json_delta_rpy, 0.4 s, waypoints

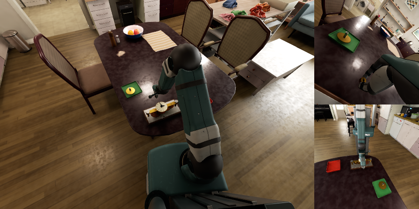R 588 132 94, -1 0 -100, 98 22 -1, 4, tips 15 33 124, 16 60 125, 6 45 63. Base. Camera 10 168 863, 54 -4 -84, -8 -100 0

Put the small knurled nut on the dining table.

{"arm": {"position": {"x": 28.0, "y": 9.4, "z": -59.5}, "rotation": {"roll": 0.0, "pitch": -0.5, "yaw": -0.1}, "grip": 0.00, "thumb": {"thumb_x": 0.9, "thumb_y": 10.0, "thumb_z": -3.0}, "index": {"index_x": 1.5, "index_y": -10.4, "index_z": -3.8}, "middle": {"middle_x": 0.0, "middle_y": 0.0, "middle_z": -0.1}}}
